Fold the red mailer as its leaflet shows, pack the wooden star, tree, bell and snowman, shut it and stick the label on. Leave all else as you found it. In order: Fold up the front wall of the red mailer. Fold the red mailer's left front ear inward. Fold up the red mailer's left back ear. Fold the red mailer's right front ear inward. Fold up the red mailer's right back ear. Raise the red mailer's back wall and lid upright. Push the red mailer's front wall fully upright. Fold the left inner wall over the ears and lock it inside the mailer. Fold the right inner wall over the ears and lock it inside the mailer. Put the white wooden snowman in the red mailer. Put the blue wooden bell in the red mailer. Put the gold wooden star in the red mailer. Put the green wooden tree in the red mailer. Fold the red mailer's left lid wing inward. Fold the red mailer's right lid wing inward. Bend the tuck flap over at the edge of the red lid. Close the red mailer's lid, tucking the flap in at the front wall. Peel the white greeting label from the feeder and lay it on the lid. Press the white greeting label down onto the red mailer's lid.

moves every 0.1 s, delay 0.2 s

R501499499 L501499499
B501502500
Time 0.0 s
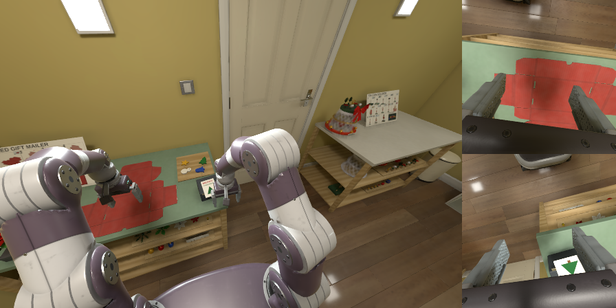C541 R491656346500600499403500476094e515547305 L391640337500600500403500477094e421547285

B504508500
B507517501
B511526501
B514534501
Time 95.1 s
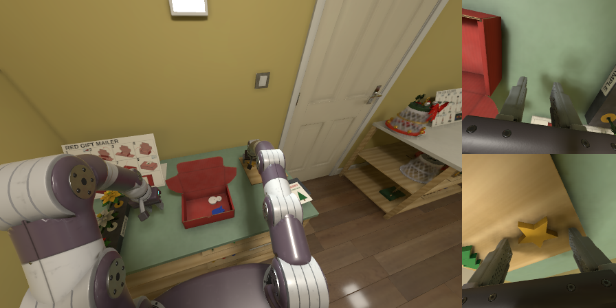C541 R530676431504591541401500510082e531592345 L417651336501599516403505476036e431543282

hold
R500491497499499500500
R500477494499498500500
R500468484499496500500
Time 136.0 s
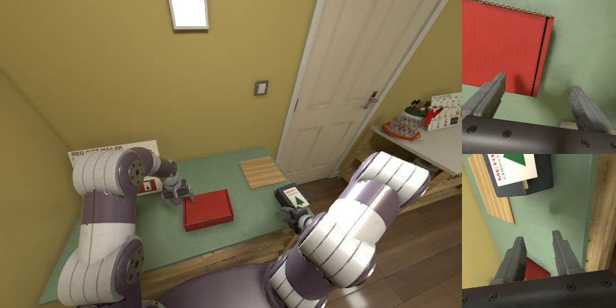C541 R559667336473568568524573436040e570556297 L439661350502600504403503476093e440553299

R545507506518501507500
R544506518517501506500
R539504523515500505500
R531502521512500504500
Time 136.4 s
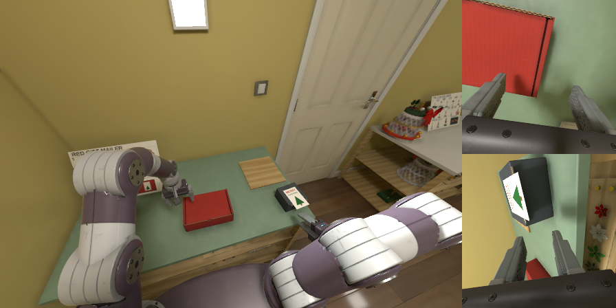C541 R577670335468545583515589458040e593573286 L439661350502600504403503476093e439553299

R517501513507501502500
R506500505
R500499501
hold
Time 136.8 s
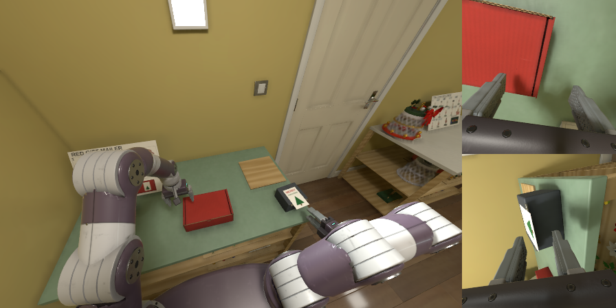C541 R588671342466531589511595471040e600585287 L438661350502600504403503476093e439553299

R500499500500500500500
hold
L499499499
R499499499
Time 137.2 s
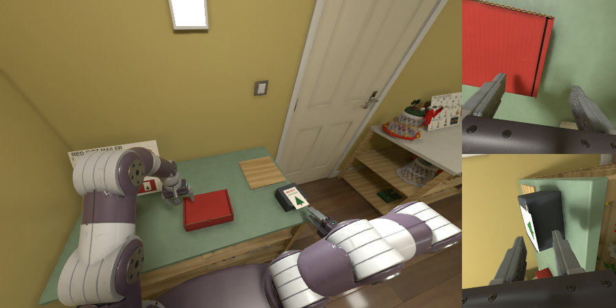C541 R589671342466531589511595471040e600585287 L439661350502600504403503476093e439553299

hold
hold
hold
R494500512500500500490 L499499499500500500460
R490501523 L499499499500500500460
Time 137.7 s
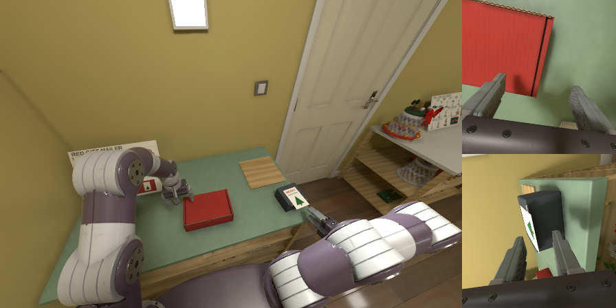C541 R588671342466531589511595471040e600585287 L438661350502600504403503476093e439553299

R489502525 L499500499500500500460
R491501519 L500500499500500499469
R495500510 L500499499
hold
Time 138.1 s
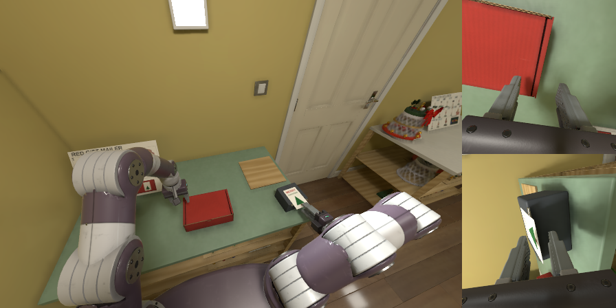C541 R585672351466531589511595471030e598586294 L438661350502600504403503477038e439553298

hold
hold
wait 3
R499498499
R499497498
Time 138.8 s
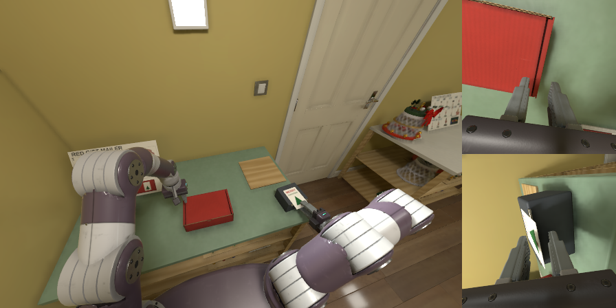C541 R584672352466531589511595471030e597586297 L439661350503600504403504476030e439553299

hold
hold
hold
R499499499500500500470
hold
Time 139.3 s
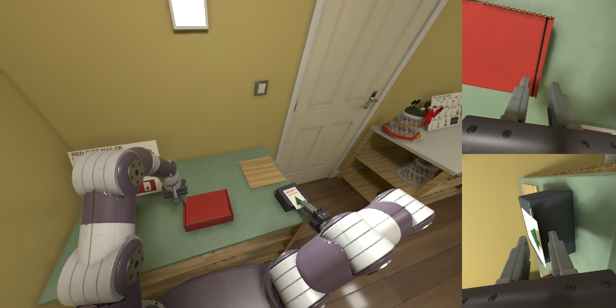C541 R584672352466531589511595471030e597585297 L439660350503600504403504476030e439553299

hold
hold
hold
hold
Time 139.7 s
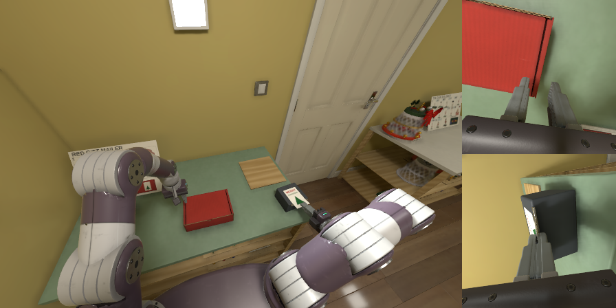C541 R585671353466529589510596472001e598585297 L439661350503600504403504476030e440553299

R500498498
R501489496
R502480492
R503470488
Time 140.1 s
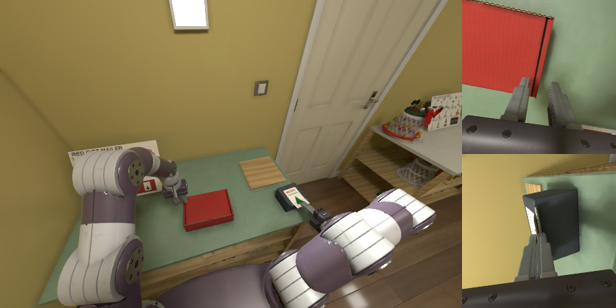C541 R584670352466529589510596473000e597585296 L439661350503600504403504476030e440553299

R498467488
R488467490
R475474496
R461486503501501500500
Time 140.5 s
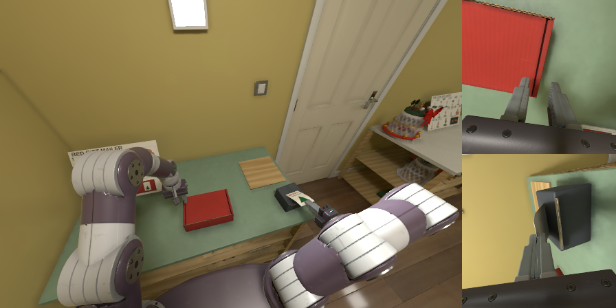C541 R584658348467531589511595471000e593574292 L438660350503600504403504476030e439553299

R453495513
R454498523
R456498529500501500500
R458498532
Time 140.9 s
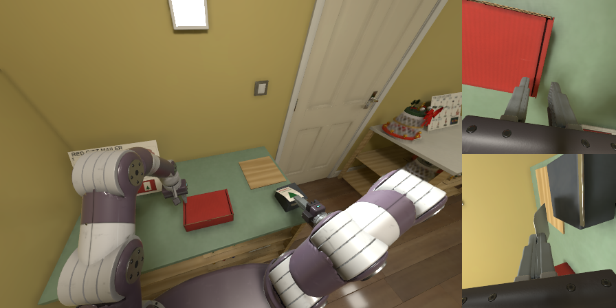C541 R568653352468531590510595471000e585567295 L439660350503600504403504476030e439553299

R457498531
R456498530501501500500
R455498527
R453498525501501500500
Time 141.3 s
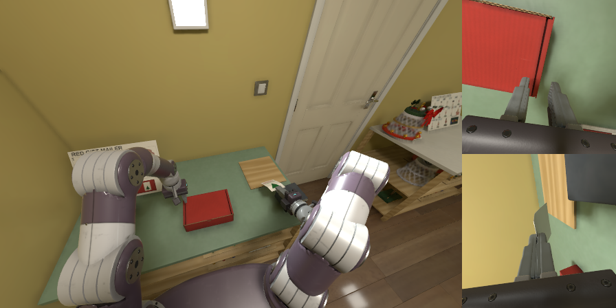C541 R551653365469531590510595471000e570566309 L439661350503600504403504476030e439553299

R451498520500502501500
R449498515
R447498509501501500500
R446498503501502500500e445501506
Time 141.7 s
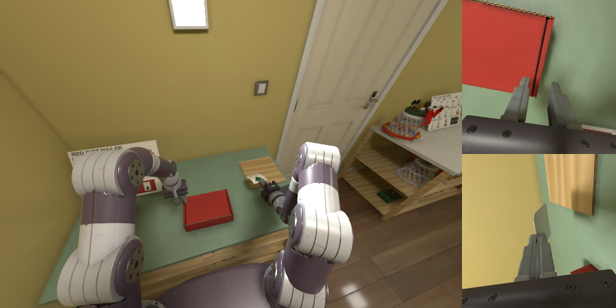C541 R531653375471531590509595470000e550566319 L439661350503600504403504476030e440553298

R447498497e444501500
R448498491500501500500e447499493
R449499485500501500500e448500485
R451498479500502500500e449500480
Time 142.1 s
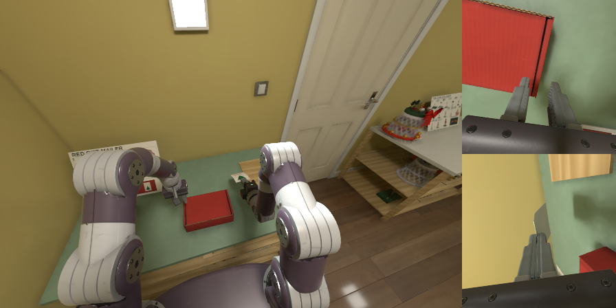C541 R509653376473531591509595471000e528566322 L439661350503600504403504476030e440554299

R454498474e452500475
R458498471500501501500e457500472
R463499469500501501500e462501470
R468499468500501500500e467500469
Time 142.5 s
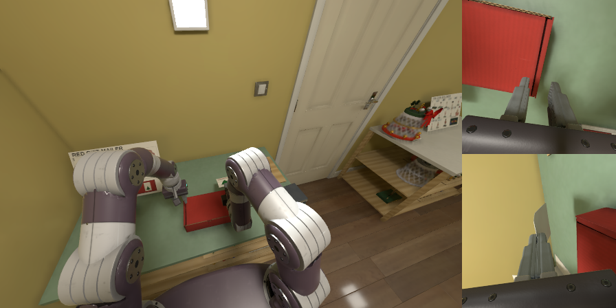C541 R487653365475531592508595470000e502566310 L439661350503600504403504476030e440554299

R473500469500501500500
R477500471
R483501478
R492503488500500500500
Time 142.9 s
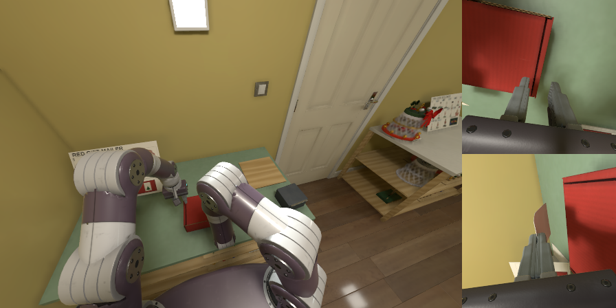C541 R476653354477531592508595470000e492566300 L439662350503600504403504476030e440554299

R499504496
hold
hold
hold
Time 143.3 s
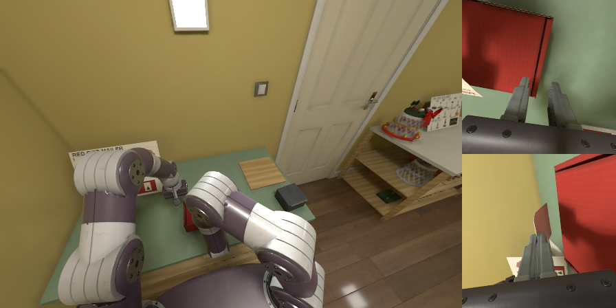C541 R473654350477531592508595470000e487568295 L439662350503600504403504476030e440554299

hold
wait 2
R501500500
hold
hold
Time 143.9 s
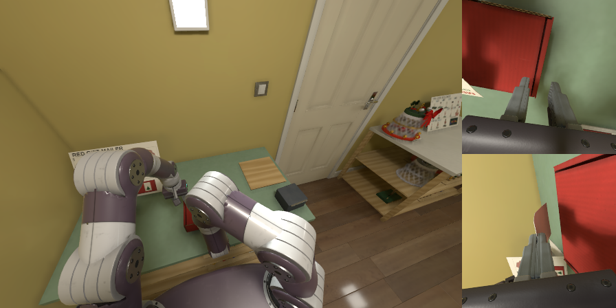C541 R473654350477531592508595470000e487568295 L439662350503600504403504476030e440554299

hold
R503510494497501499500 L516500505501500497500
R505521490494502499500 L533501512501501494500
R505525488490501498500 L545501517501501492500
R505525488487501497500 L549501519501501491500
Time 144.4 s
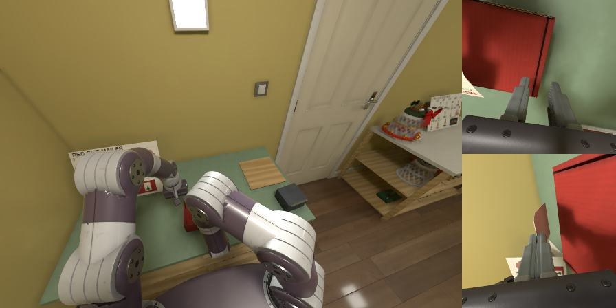C541 R473656349478532592508595469000e486569295 L441662351505600505403505476030e441554300

R504522488486500497500 L549502519501501490500
R503519490487500497500 L546505518501501490500
R501511494491500498500 L534514513501500493500
L520522507501500496500
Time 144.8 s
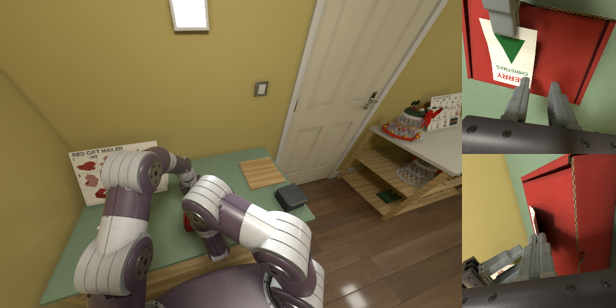C541 R475668344481550585511587451000e485570295 L463663359518598505404519478030e448560306

R500499498 L509521503503500498500
L503516500504499499500
L500508499503499500500
hold
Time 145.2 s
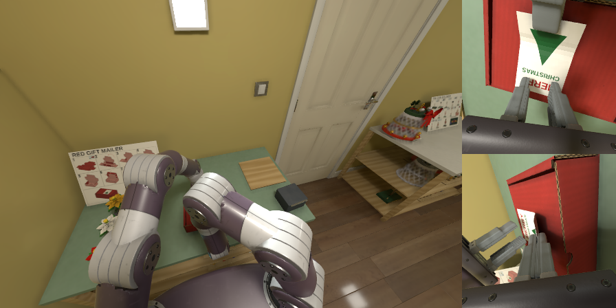C541 R475670343481555582512584447000e485569295 L470671362523597506405523479030e450565309

L500502499
hold
hold
R500499499500500500512 L500503498
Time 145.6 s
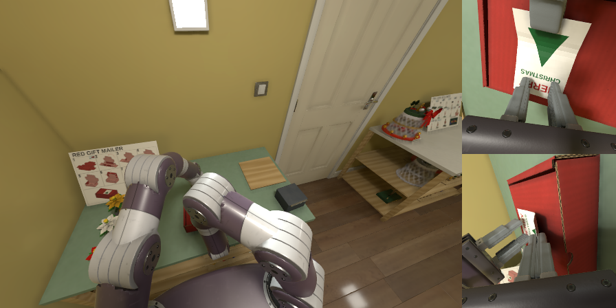C541 R475670343481555582512584447000e485569295 L470672362522597509405524478029e451566310

R502499498 L500504497500499501500
R509496494497500499500 L500505497500499505500
R519493491494499499500 L500506497499499509500
R531490497493499498500 L501506498499500511500
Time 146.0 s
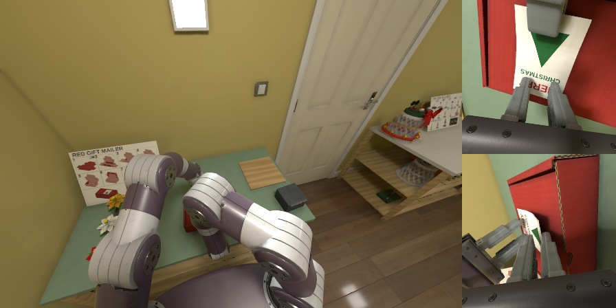C541 R475670343481555582512584447012e485569295 L470672362522597510405523478029e451566310

R538489510494500498500 L501506499500500512500
R541487519495501499500 L501506499501500511500
R540485523497501499500 L501506499501500509500
R538483526e550482509 L501506499496500505500
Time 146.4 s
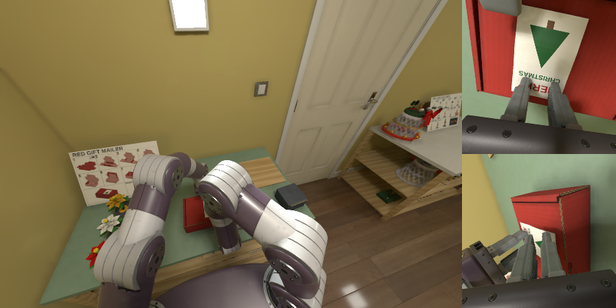C541 R487666343482562576515578440012e496561299 L470673362506599509403508477029e456566309

R536483527e547485503 L501505499491500500500
R533484525 L500505499489499497500
R527486520 L500504499490499497500
R515492511
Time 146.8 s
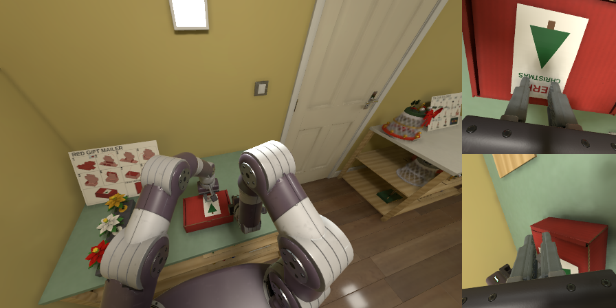C541 R503659353482565574515576437012e516553304 L470673362499600504403499478029e458568310

R505497504 L499503499499500500500
L500499497506500502500
L501494493509500502500
L504493481502500500500
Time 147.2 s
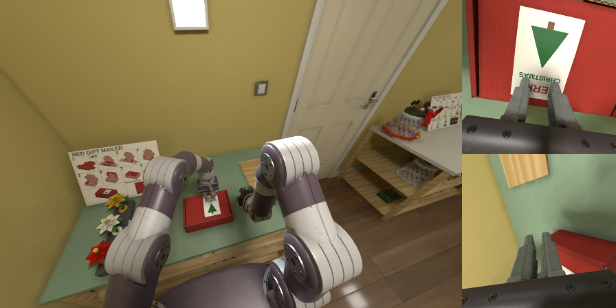C541 R510655359483564574515576437012e524550304 L470673362501600496403500477029e457571313

L506496471493500498500
L505504477492500498500
L502510490495500499500
L500509497
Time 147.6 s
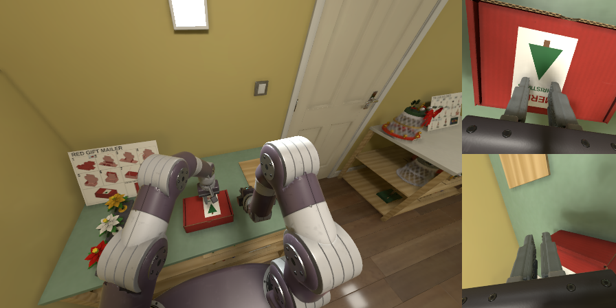C541 R510655359483564575515577437012e524550304 L472671355501600498403500477030e458565308

L500505498502500501500
L499505498509500503500
L499505498514500504500
L500504498511500503500
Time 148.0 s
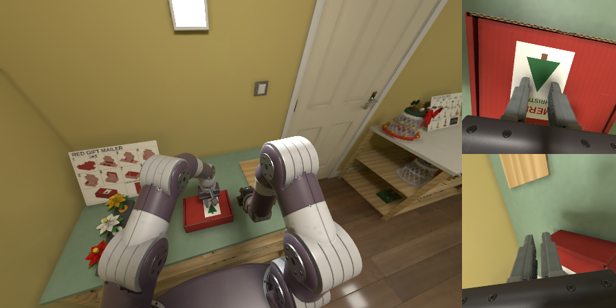C541 R510656359483564575515577437012e524550304 L472673353501600496403500477029e459566309

L500503498505500501500
L500499497498500500500
L501495493493500499500
L504493481489500497500
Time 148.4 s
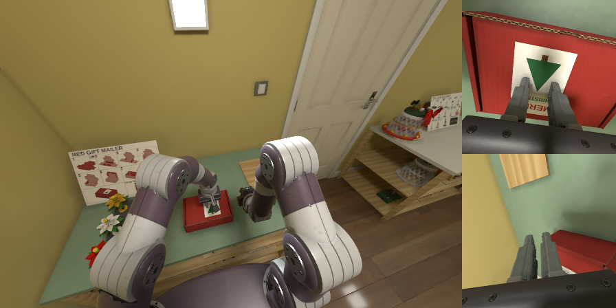C541 R510656359483564575515577437012e523550304 L472673353497599512403500477029e460562304

L507496471488500496500
L505504477491500498500
L502511489495500499500
L501509497499500499500
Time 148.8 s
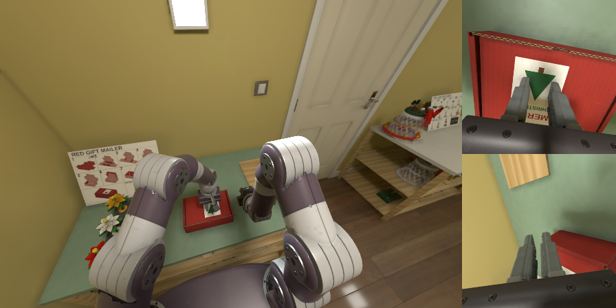C541 R510655359483564575515577437012e524550303 L474672344501600496403500477030e460561304

L500505499502500500500
L500506499509500503500
R500499500 L500505499514500504500
L500505498511500502500
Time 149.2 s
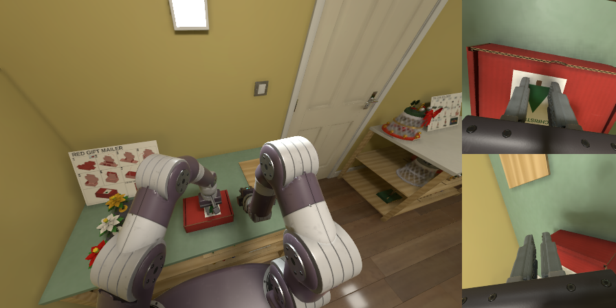C541 R510656359483564575515577437012e524550304 L474673344501600496403500477029e461562304

L500503498506501501500
L500497498
L500491498
L500490499
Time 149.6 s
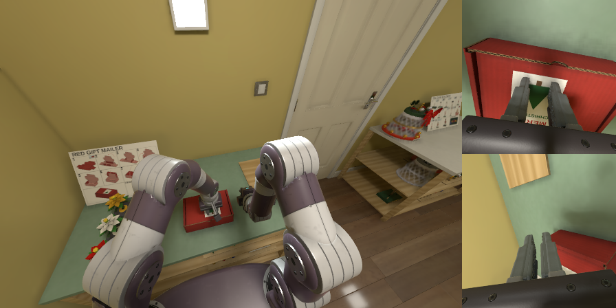C541 R510655359483564575515577437012e524550304 L474673344497599512403500477029e462559300

hold
hold
L500499500
hold
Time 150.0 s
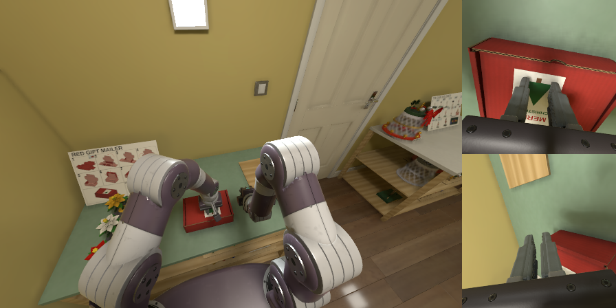C541 R510655359483564575515577437012e524550303 L474671343497599512403500478030e462557298

hold
R499499498
hold
hold
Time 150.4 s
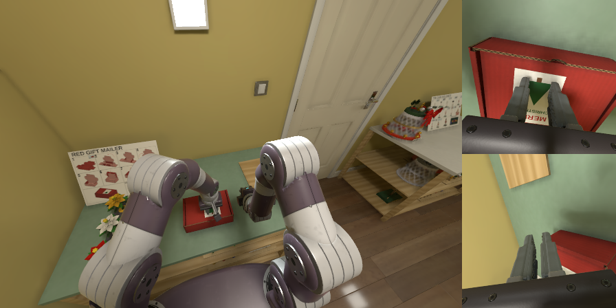C541 R510655359483564575515576437012e524550303 L474671343497599512403500478030e462557298

hold
R499497499500500500540 L495486499501499500540
R499493499500500500540 L488473498501499499540
R499491499500500500540 L473470496501500498540
R499491499500500500540 L460474495501500498531
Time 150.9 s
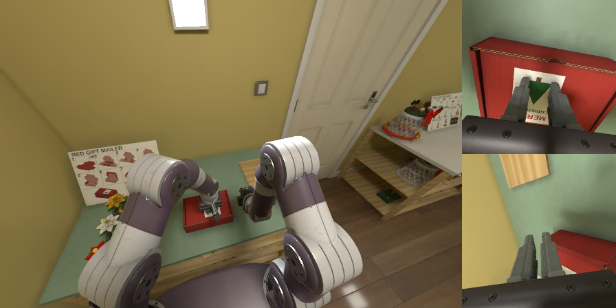C541 R510655358483564575514576437024e523550303 L474669343497599512403500477031e461555297

R499491499500500500530 L452477494
R500492499 L452479494501500499500
R500495499 L457481495501500499500
L464483496500499499500
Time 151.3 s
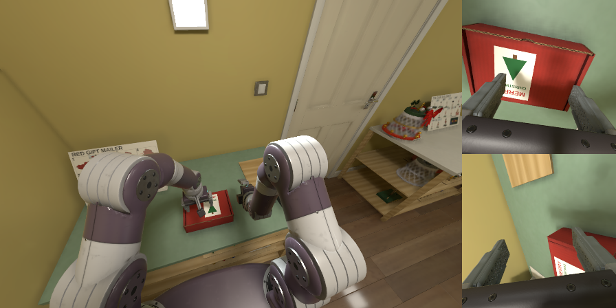C541 R510652359483565574514576437094e525547300 L459657342500599514403503477093e451547289

L478490497500499500500
hold
hold
hold
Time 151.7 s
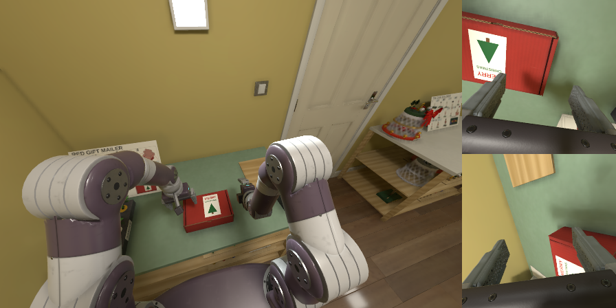C541 R510651359483565574514576437094e525546299 L445651341502599515403506476093e443543284

hold
hold
hold
hold
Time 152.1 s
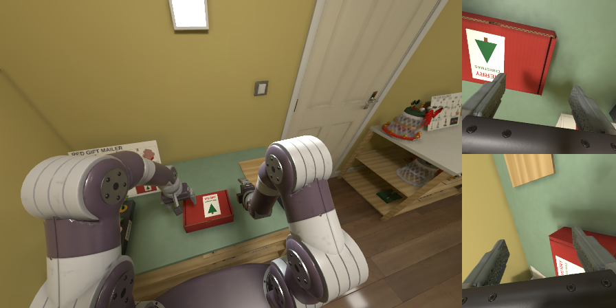C541 R510651359483565574514576437094e525546298 L444651340502599515403505476093e443543284

hold
hold
hold
hold
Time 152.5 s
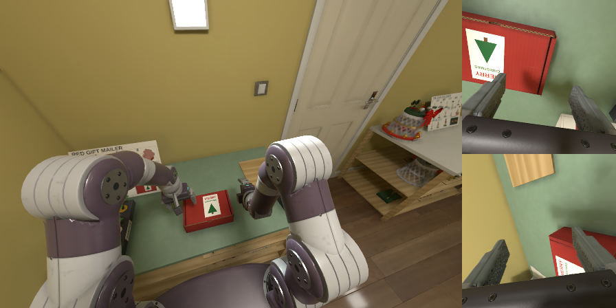C541 R510651359483565574514576437094e525546298 L444651340501599515403505476093e443544284

hold
hold
hold
hold
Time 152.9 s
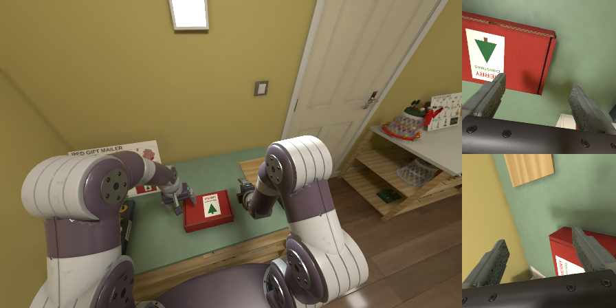C541 R510651359483565574514576437094e525546298 L444651340501599515403505476093e443544284

done
